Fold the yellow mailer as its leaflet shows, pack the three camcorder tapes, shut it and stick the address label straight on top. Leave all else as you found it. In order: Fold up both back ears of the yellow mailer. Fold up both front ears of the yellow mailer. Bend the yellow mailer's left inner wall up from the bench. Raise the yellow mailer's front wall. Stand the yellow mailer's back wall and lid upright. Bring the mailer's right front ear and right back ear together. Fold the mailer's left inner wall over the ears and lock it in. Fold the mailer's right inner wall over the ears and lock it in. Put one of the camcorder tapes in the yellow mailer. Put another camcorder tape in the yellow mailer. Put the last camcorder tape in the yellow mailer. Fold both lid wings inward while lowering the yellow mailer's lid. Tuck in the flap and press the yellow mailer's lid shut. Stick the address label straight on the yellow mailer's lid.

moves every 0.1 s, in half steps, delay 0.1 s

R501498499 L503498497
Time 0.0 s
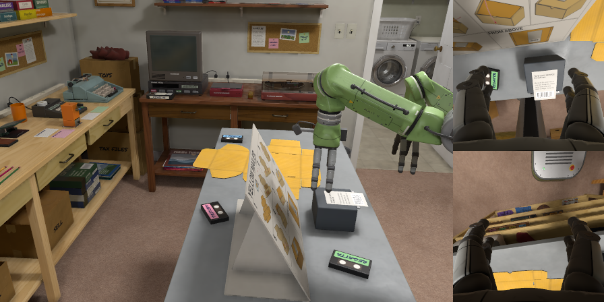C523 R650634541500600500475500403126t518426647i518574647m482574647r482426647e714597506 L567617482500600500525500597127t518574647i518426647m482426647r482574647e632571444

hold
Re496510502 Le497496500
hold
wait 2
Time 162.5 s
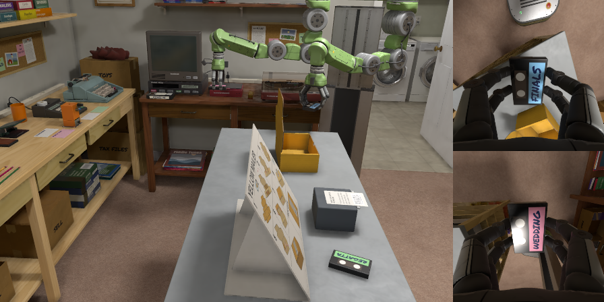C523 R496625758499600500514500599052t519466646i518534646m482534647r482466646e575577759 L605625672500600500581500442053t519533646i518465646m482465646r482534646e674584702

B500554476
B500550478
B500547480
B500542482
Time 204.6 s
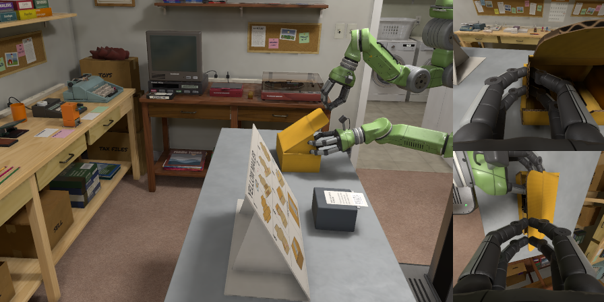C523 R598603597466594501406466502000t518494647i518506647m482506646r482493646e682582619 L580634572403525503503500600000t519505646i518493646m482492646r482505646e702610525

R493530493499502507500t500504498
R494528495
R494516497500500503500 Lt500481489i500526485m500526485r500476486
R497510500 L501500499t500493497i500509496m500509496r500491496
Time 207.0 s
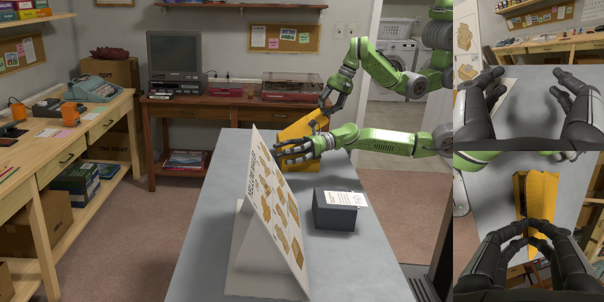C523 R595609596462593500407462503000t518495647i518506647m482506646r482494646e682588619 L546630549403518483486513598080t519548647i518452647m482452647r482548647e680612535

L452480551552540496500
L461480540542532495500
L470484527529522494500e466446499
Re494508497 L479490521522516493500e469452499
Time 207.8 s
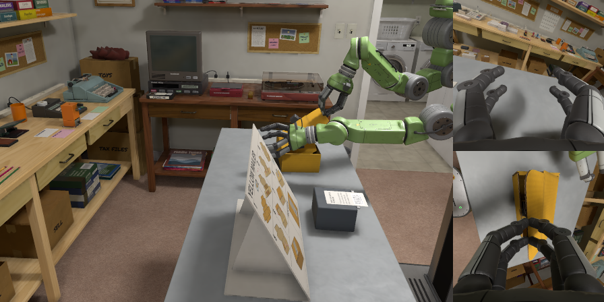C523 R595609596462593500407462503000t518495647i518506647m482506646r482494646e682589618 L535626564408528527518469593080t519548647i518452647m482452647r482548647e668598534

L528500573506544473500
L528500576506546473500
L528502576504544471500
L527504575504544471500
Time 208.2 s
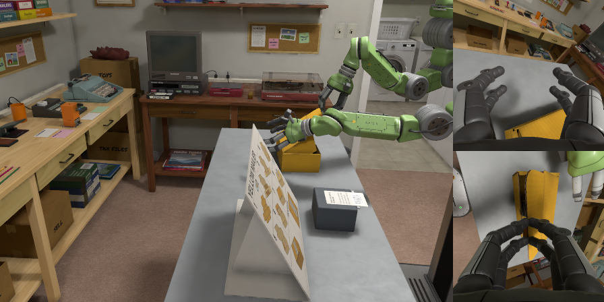C523 R595609596462593500407462503000t518495647i518506647m482506646r482494646e682589618 L542627583431544557541459581080t519548647i518452647m482452647r482548647e662596535

L527504575505544470500
L527504575504544469500
L527504575503544470500
L527504572504544471500
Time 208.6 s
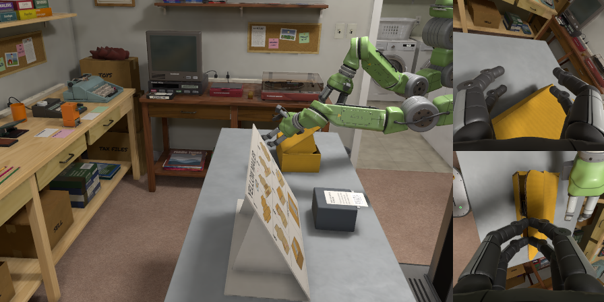C523 R595609596462593500407462503000t518495647i518506647m482506646r482494646e682589618 L548629599463553576555446564080t519548647i518452647m482452647r482548647e649589538

L525504568503540473500
Re499498499 L522506560503534476500e426468525
Re500496500 L519516536502522486500e456492517
L518528510500508494500
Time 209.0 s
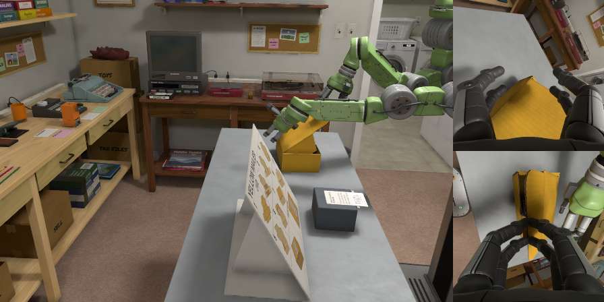C523 R595609597462593500407462503000t518495647i518506647m482506646r482494646e682589618 L552631609486555582559438552080t519548647i518452647m482452647r482548647e636583542

L521524500
L523516499
L516506501
L507502501
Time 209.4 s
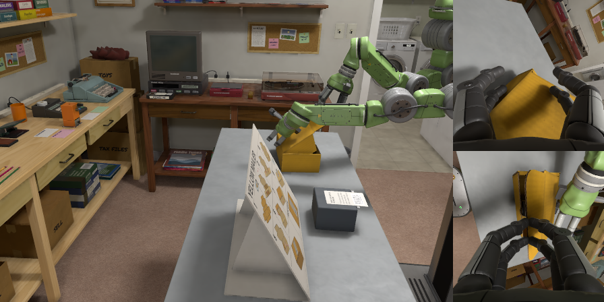C523 R595609596462593501407462503000t518495647i518506647m482506646r482494646e682589619 L556634609486555582559438552080t519548647i518452647m482452646r482548647e639586542

L503502500
hold
hold
R504510501500498508500 L500502500500498500500
R510520504502498518500 L499502499
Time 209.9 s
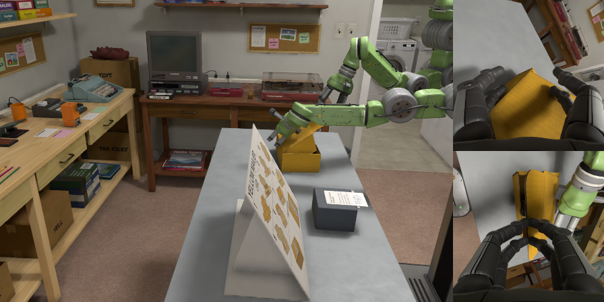C523 R595609596462592500408462502000t518495647i518506647m482506646r482494646e684590619 L556635609486555582559438552080t519548647i518452647m482452646r482548646e639586542

R514530505502498528500 L500500500500498500500
R513534504502500534500
R511538502501500538500
R507542501499500540500
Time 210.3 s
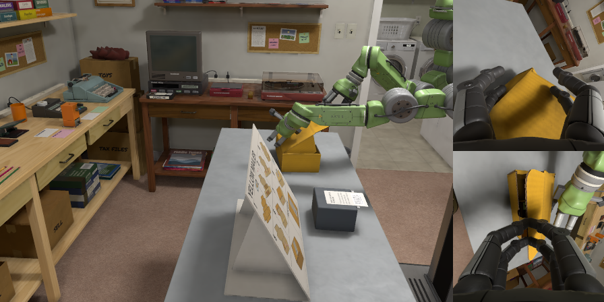C523 R598614597443582501418443501000t518497646i518504646m482503645r482495645e698601623 L555635609486555582558438552080t519548647i518452647m482451646r482548646e638586542

R504546501501500541500
R499548501502502542500 Lm500503501
R493548502502502540500 Lm500504501
R489544501501500535500 Lm500505501
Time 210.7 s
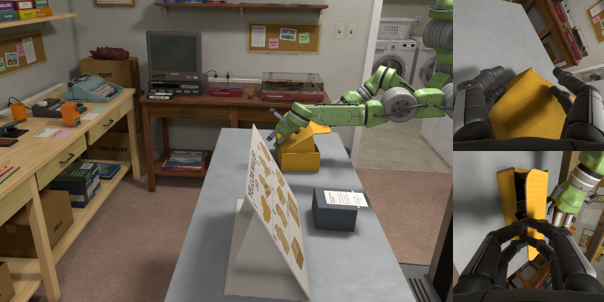C523 R599622597422562501438422501000t518496647i518504646m482504645r482495645e713610630 L555635609486555582559438551080t519548647i518452647m482449646r482548646e638586542

R485538502501500535500
R485536502501500535500 L506502500m500504500
R482532502500500533500 Lm500504500
R479530503500500533500 Lr500497501
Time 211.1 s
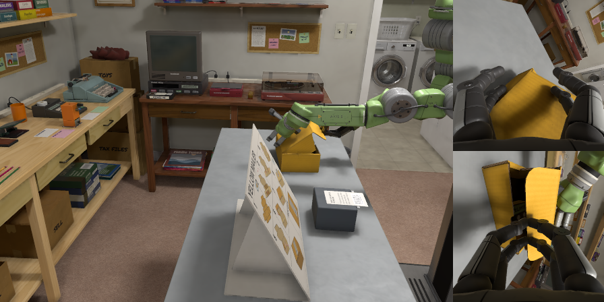C523 R595630597408540501460408500000t518494647i518505647m482505646r482493646e719615634 L555635609486555582558437552080t519548647i518452647m482452647r482550646e638586542

R476526503500500533500r500508497
R476520500500500524500t500508496i500490495r500508496 Lr500496501
R477510501500502497500t500502497i500496497m500499498r500503498
R480502501500502473500t500491499i500509499m500510500r500492500 Lr500495500
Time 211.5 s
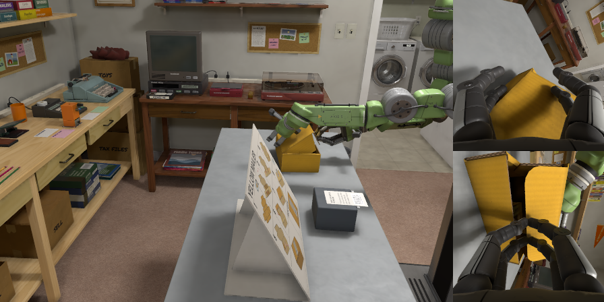C523 R591635597403526501474403500000t518494647i518505647m482505646r482493646e718618633 L555635609486555582558437552080t519548647i518452647m482452647r482550647e638586542

R487496499499500459500t500484500i500517501m500516501r500485501 L504502501499498501500
R493496499499500456500t500485500i500518501m500516501r500485501 L504502501499498504500m500502500
R499496499501498460500i500518502m500516502 L507502501499498513500r500495500
R504500498499498465500t500496500i500514501m500513501r500495500 L510504501500500518500
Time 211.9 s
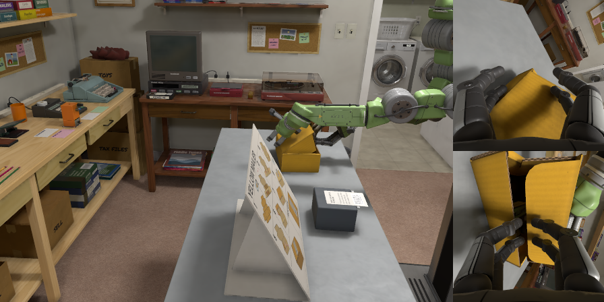C523 R588635597414551502449414501021t518480646i518517645m482517645r482480647e710614629 L555634609484554582559438552080t519548647i518452647m482453647r482549647e640587542

R508508500499500475500i500512502m500511502 L513506501498500520500r500495500
R510512498501500484500i500509501 L513508501498500523500m500499500
R510518498 L513510501499500526500r500495500
R510518498i500506501m500505501 L513510501499502526500m500498500
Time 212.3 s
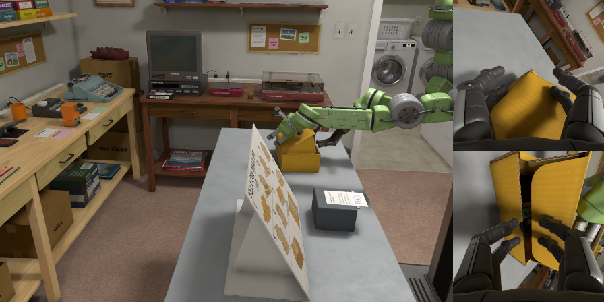C523 R591639597423564501436423500033t518477647i518526646m482525646r482477647e708612628 L556634609474550583568449552080t519548647i518452647m482453647r482549646e647593541

R511518499i500504501 L511510499497502524500
R508514500m500504501 L511512499497500524500r500495501
R506508500i500502502m500503501 L508510500498500517500
Rm500502501
